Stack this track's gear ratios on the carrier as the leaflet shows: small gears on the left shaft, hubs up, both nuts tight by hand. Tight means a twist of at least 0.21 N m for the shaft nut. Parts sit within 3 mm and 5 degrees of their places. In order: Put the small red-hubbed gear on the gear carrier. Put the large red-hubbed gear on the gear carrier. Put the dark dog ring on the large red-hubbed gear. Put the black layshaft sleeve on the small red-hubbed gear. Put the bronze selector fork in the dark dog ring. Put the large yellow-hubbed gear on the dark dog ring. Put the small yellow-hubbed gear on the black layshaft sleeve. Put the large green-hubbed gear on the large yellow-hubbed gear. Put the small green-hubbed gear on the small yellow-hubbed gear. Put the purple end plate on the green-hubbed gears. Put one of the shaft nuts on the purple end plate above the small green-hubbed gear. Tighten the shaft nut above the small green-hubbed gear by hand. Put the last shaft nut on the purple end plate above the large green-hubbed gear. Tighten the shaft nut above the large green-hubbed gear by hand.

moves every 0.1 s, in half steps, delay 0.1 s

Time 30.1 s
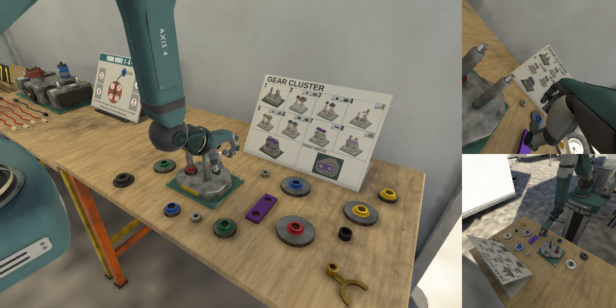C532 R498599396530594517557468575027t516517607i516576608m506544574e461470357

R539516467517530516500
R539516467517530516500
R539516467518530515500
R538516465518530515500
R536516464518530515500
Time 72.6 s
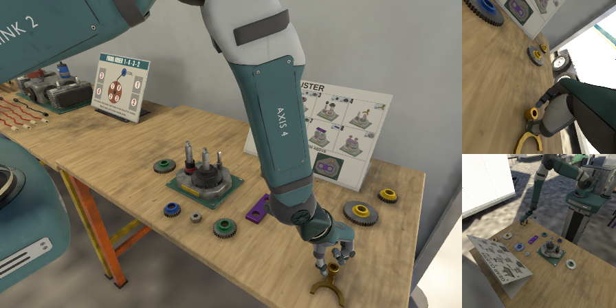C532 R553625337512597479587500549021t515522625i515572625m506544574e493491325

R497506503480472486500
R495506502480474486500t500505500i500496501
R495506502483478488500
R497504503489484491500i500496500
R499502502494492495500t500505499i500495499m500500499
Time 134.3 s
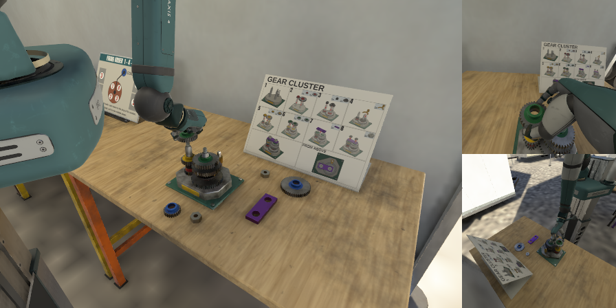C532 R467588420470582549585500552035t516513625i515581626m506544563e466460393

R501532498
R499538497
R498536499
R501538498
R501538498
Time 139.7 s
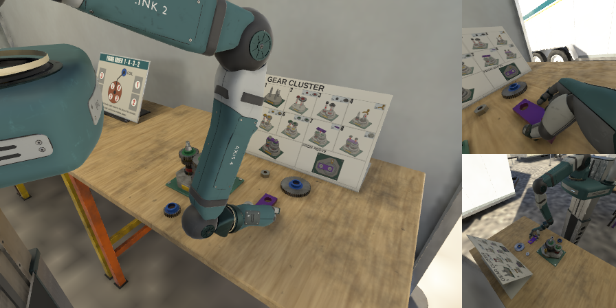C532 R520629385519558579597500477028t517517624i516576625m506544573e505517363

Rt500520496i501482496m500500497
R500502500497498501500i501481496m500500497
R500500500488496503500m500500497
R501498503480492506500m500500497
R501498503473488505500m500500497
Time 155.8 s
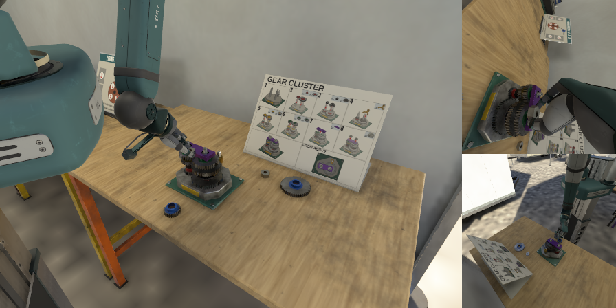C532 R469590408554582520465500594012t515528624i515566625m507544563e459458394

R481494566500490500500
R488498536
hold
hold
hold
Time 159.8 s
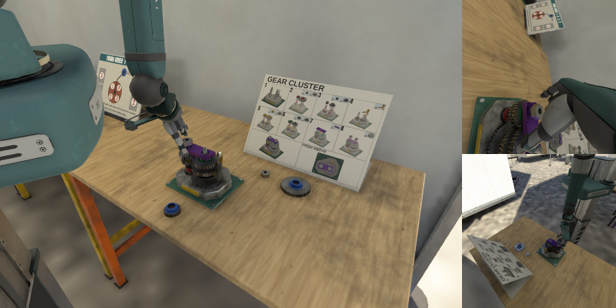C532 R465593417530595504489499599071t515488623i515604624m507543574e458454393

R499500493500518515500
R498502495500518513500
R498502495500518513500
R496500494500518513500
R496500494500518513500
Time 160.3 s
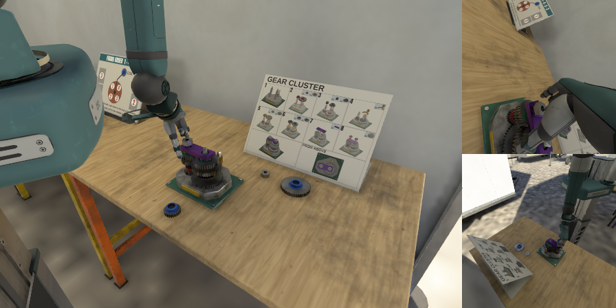C532 R464594415517599499506500600071t515488623i515604624m507543574e458453392

R495502496500518513500
R495502496502520514500
R494502495502518514500
R494502495503516512500
R495500496502514510500
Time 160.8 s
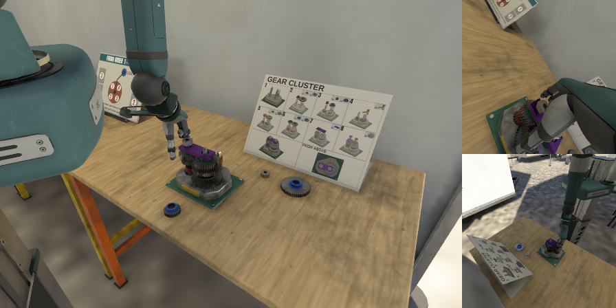C532 R462594414503600499523500597071t515488623i515604624m507543574e459454392

hold
R500500500
hold
hold
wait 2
R509500489500504500500
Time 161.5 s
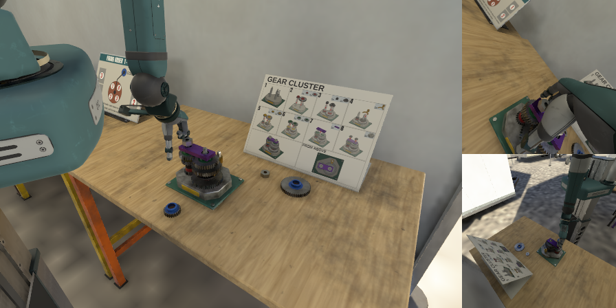C532 R461594414500600500528500596071t515488623i515604624m507543574e459454392

R518502480500508500500
R521502474500508500500
R520502470500508500500
R511500461500506500500
R502500457500504500500i499494502
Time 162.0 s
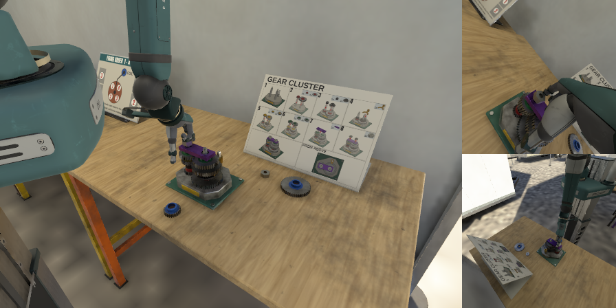C532 R465594409500600501533499594074t515488623i515611622m507543574e462454391

R487502461i501493503
R475502473498496499500i502493503
R470502489498492499500
R471502502500490500500i503499501
R473500516500490500500i503502500
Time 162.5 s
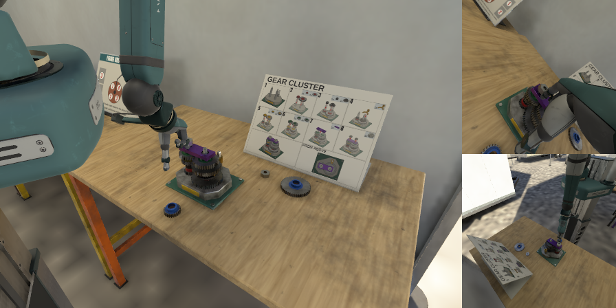C532 R461595402500600500531500595069t515488623i514601625m507543574e461456392

R480500528500492500500i503504499
R494500532500496500500i501505498
R507498532i500507498
R521498527500502500500i499509497
R529500518500506500500i498508497
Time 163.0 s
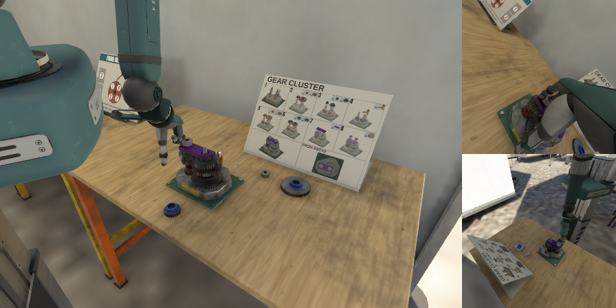C532 R460595410500600500528500596071t515488623i519604625m507543574e459455393

R532500502500510500500i498506497
R530500487500510500500i497502499
R523500473500508500500i497499500
R511500466500506500500i496495501
R497502463i496492503
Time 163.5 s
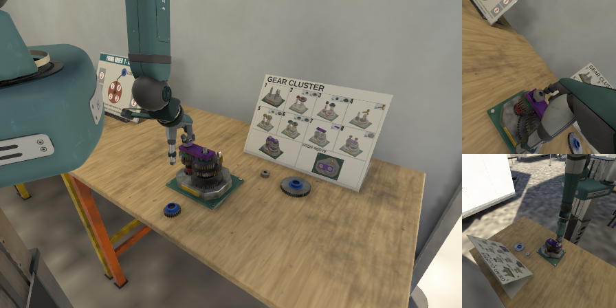C532 R465595407500600500534500594076t515488623i515614620m507543574e464455391

R484502464500500500500i498490504
R474500475500494500500i501489504
R468502492500492500500i503490504
R472502509500490500500i504496502
R477500522498490499500i505500500
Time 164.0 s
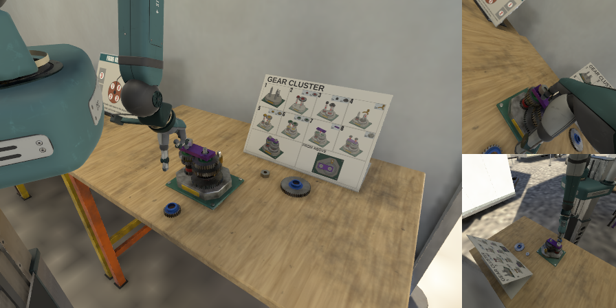C532 R460595403500600501530499595069t515488623i513600625m507543574e461456393

R487500529i503501500
R498500532500498500500
R513498530500502500500i501503499
R524498524500506500500i500503499
R531500510500508500500
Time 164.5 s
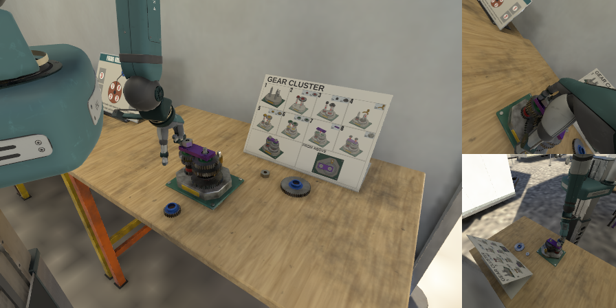C532 R460595410500600500528500596067t515488623i520596626m507543574e459455392

R535500496500510500500i496503499
R531500479502510501500i493499500
R524500462502510501500i492493501
R507500455i494487503
R492502455i497483505
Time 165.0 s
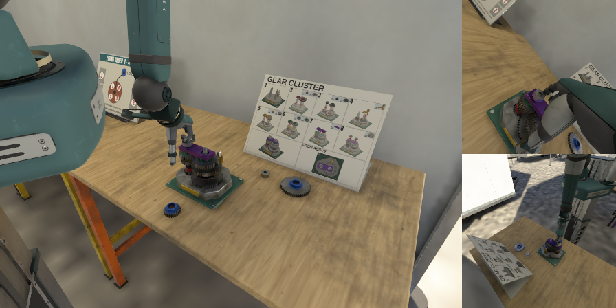C532 R465595406500600501534499594072t515488623i512607622m507543574e464455391

R477502468498496499500i502484504
R472502485498492499500i502493502
R473500501500492500500i502508499
R476500513500492500500i501513498
R485500524500492500500
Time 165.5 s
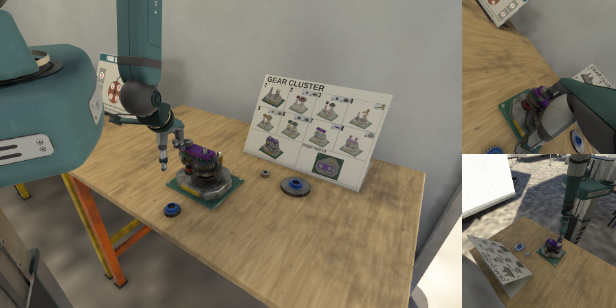C532 R459595403500600500529500596069t515488623i515600625m507543574e460456393

R494500532i501506498
R508500535i500507497
R522498530500504500500i500510496
R530498516500508500500i498510496
R534500502502510501500i497511496
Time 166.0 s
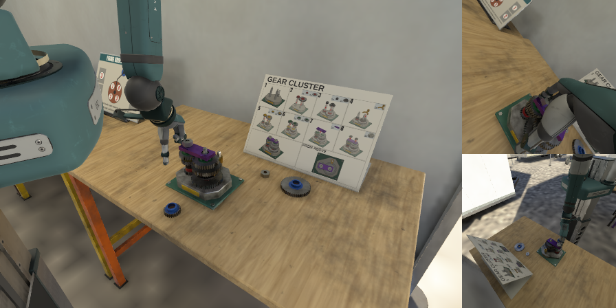C532 R460595410500600500528500596070t515488623i519601625m507543574e459455393

R534500487502510501500i494508496
R528500473500510500500i494503498
R512502464499508502500i495498500
R499502460i497496501
R485502465498498499500i500494502
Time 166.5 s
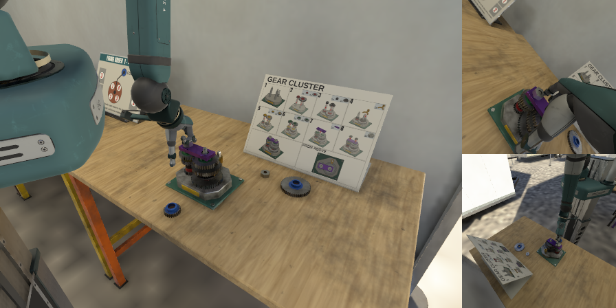C532 R465595405500600501535499594075t515488623i511612621m507543574e464456391

R476502476498494499500i502494503
R470502493500492500500i503497501
R472500509500492500500i504501500
R477500520500492500500i505503499
R486500531500492500500i504505499
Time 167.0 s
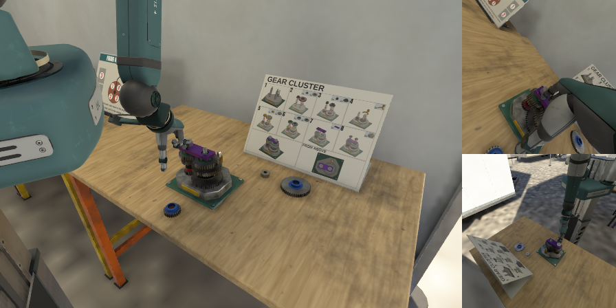C532 R459595404500600500529500596069t515488623i514600625m507543574e460456393

R499500535500496500500i503507498
R513500534500502500500i501509498
R524498524500506500500i499509497
R531498510500508500500i499506498
R531498494500510500500
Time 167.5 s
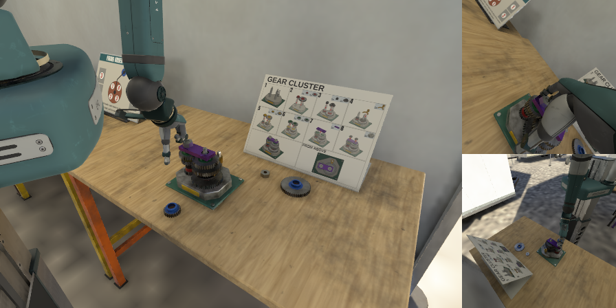C532 R462595411500600500529500596073t515488623i519609623m507543574e460455392

R528500482500510500500
R518500471500508500500i497497501
R507500461i497494502
R499500453500504500500i496491503
R493500453i498489504
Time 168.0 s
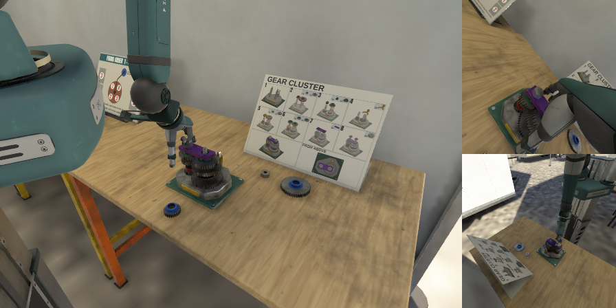C532 R465595404500600501535499594075t515488623i514612621m507543574e465456391

R494500471i500490504
R499502488i501497501
Ri501501500
hold
R500498500
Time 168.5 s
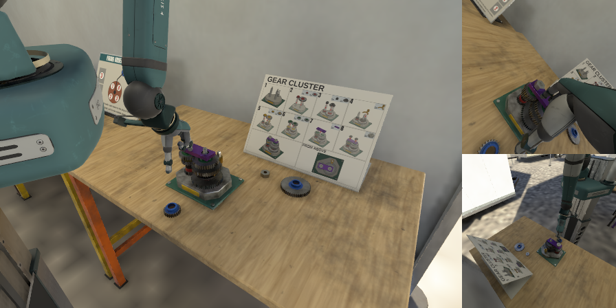C532 R464595400500600500535499594071t515488623i515604624m507543574e465457392

hold
hold
hold
R479500502500494500500
R460500506500488500500
R458500520500486500500
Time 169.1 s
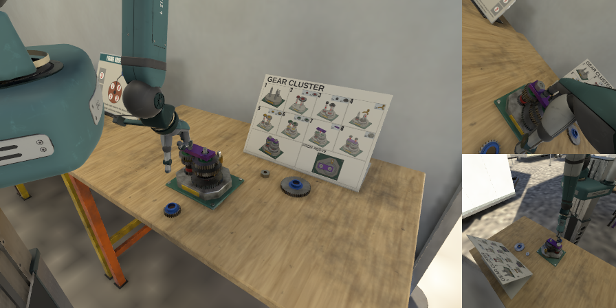C532 R461595400500600501532499595071t515488623i515605624m507543574e462457393

R469500534498488499500
R491498544
R510498546
R524498535500504500500
R536500518500510500500
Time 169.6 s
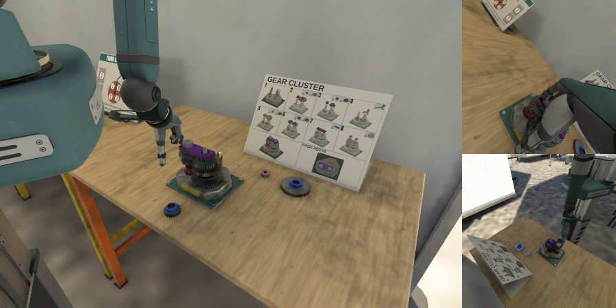C532 R458595410500600500526500597071t515488623i515605624m507543574e458454393

R538500500502512501500
R531500481500510500500
R522500466500508500500
R511500457500506500500
R494502455i500495502
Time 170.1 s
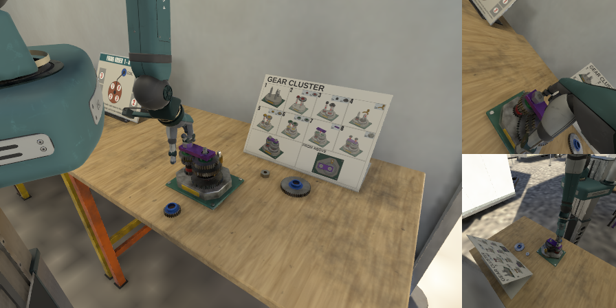C532 R465595409500600500534500594074t515488623i515609622m507543574e463455391

R477502459500498500500
R464500473500492500500i502494502
R457500493498486499500i502497501
R464500516498486499500i500501500
R474500537500490500500i500503499
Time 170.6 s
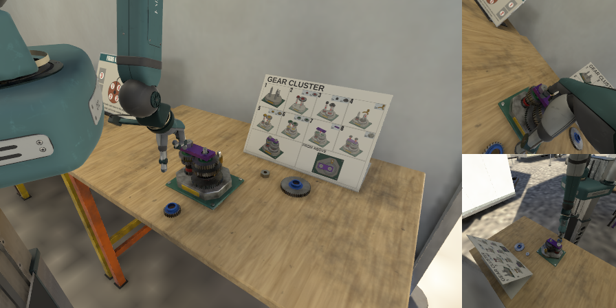C532 R458595401500600500529500596070t515488623i516603624m507543574e459456393

R493500545
R512500545
R528498530500506500500
R538498513500510500500
R536500494500512500500
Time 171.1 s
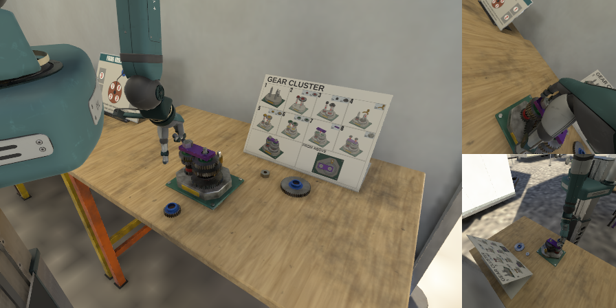C532 R461595411500600500528500596072t515488623i516606623m507543574e460454392

R528500478500510500500
R518500464500508500500
R508500458500506500500i499496501
R495502454i499494502
R489500457i500494502
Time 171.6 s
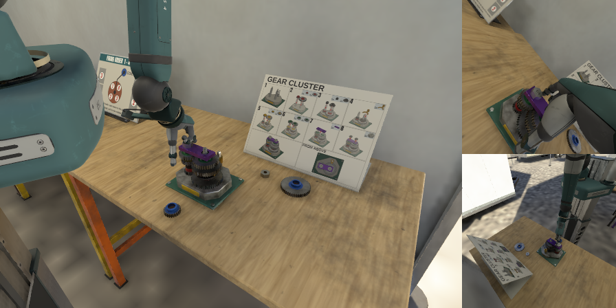C532 R466595404500600500536500593072t515488623i515607623m507543574e465456391

R494498475i501498501
Ri501501500
hold
R500500500
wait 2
R510500507499496497500t500508502i500493502
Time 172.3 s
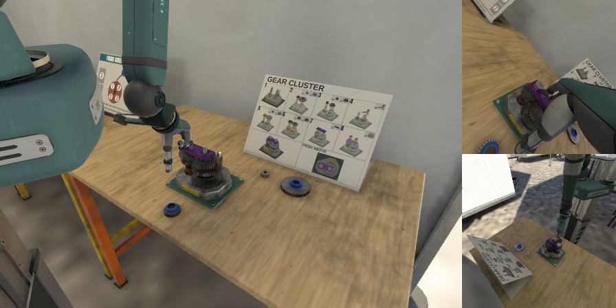C532 R464595400500600500536500593071t515488623i516605624m507543574e465456391

R519500515497492492500t500517502i500482502
R520500523498490490500t500516501
R519498526498488490500t500511500i500489500
R516498527498488490500t500510499i500490499
R512498527497488492500t500513500i500490500
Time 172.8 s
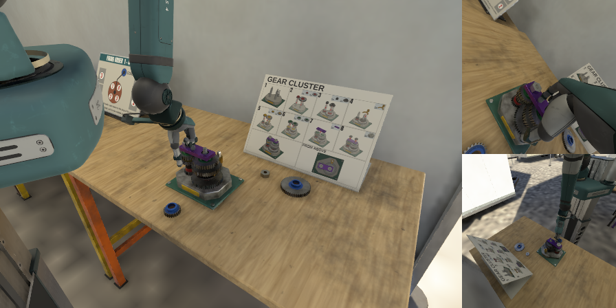C532 R469594405508600498527500596044t515506625i516586626m507543574e466454390

R508500526497486492500t500501500i500498500
R504500524498486490500t500511499i500490499m500500499
R503500523500486491500t500502500i500495500m500500501
R500500524499486493500t500503500
R496500523499486493500t500506499i500494499m499500500
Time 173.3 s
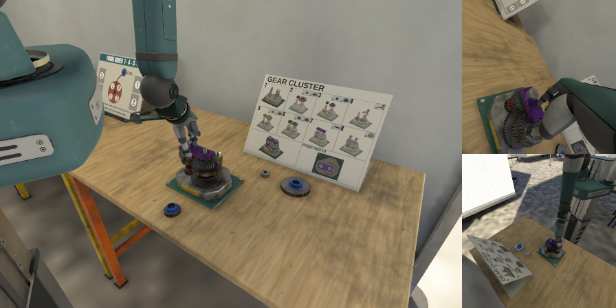C532 R471594412516599498515500599027t515517624i516574625m507543574e464454390

R493500521500486491500t501520496i502480495m500500497
R492500518500486491500t500501500i500502500m499500500
R488500517499486493500i500509501m500500501
R484502515499486493500i499517503
R484502515502486492500i499512502
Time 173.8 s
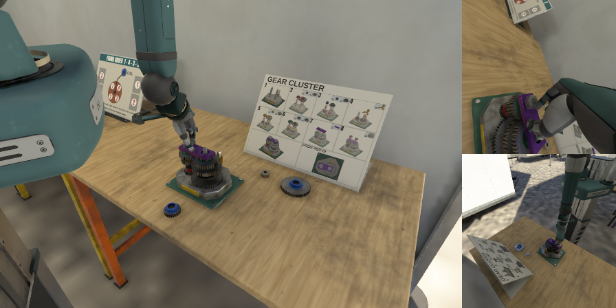C532 R470594417523597500502500600021t515521624i516572625m506543574e461454392

R485502513502486492500i499506501
R485500509501486494500t500503500i500496500
R486500507501488494500i500494499
R489500504501490494500i500493499
R495500502t500503500i500495499
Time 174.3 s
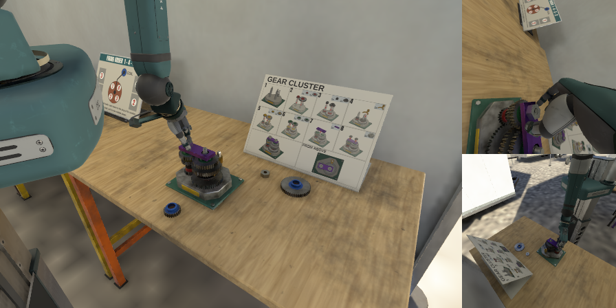C532 R466595420530595503489500599022t515522624i515575625m506543574e458455393

Rt501513498i502487498m500500498
R500500500t500503500i501496500m500501500
Rt501515496i502485496m500500498
Rt503528489i504472489m500500497
Rt504538482i505464482
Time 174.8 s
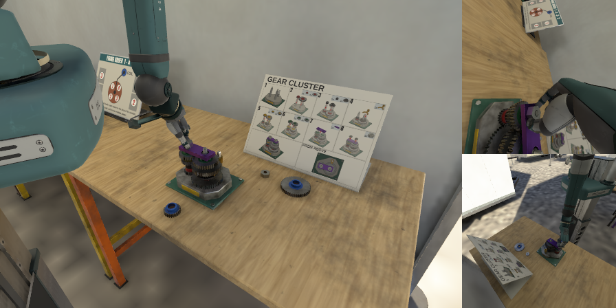C532 R466595420531595504488500599012t516528624i516567624m506544572e458455393

Ri504465483m500500497
R500500500499508506500t505538482i503464483m500500497
R502500501498516514500t506538482m500500497
R504498502498524519500m500500497
R506498501499528522500
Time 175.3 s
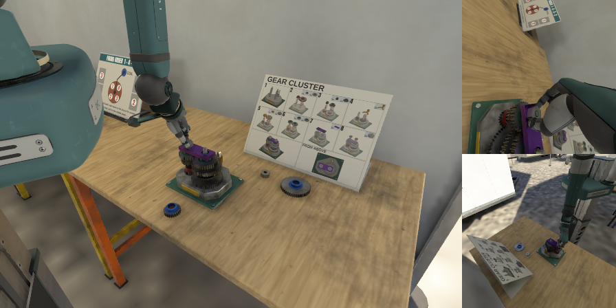C532 R466595420524597501496500600011t513529624i516565624m506544567e458454393

R506500501502530521500t509539481i506465482m500500497
R506500501502530521500
R507500499503530521500
R505500498504530520500m500501499
R505500498506530520500
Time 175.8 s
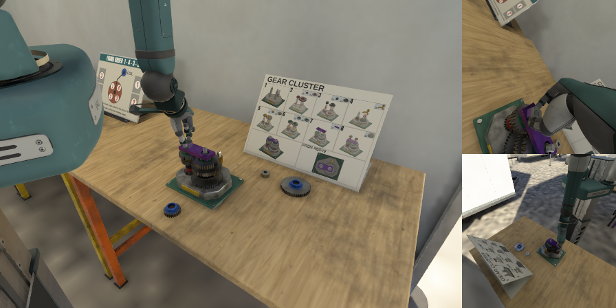C532 R466595420504600499524500597011t515529624i515565624m506544564e461454392

R505500498508532521500
R503500497509530519500
R503500497509530519500
R503500497511530518500
R504500495513530519500
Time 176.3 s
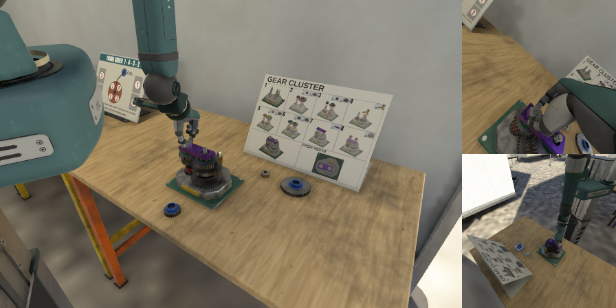C532 R466595420487599508551500586011t516529624i515565624m506545563e463455392

R504500495513530519500
R502502495514528517500
R502502495516528518500
R502502495518528519500
R502502495518526517500
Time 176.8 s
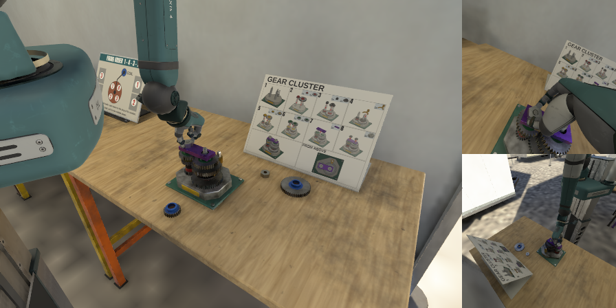C532 R467595420475593527572500569011t516529624i515565624m506545563e465460393

R501502494519524515500
R501502494518520515500
R502502496515516511500t505538481
hold
R501500498
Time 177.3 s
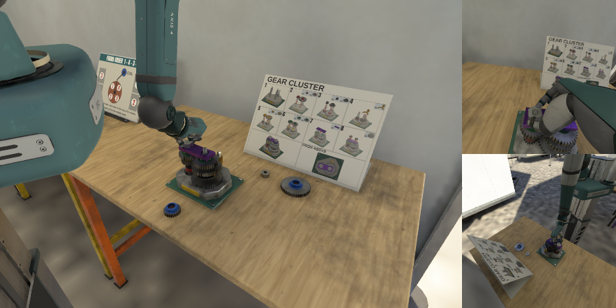C532 R467595420470584545584500555011t516529624i515565624m506545563e466466395

hold
hold
Rt502521493i503481493
R501498498t499500500i500499500
Rt500498500i500502500
Rt500498500i500502500
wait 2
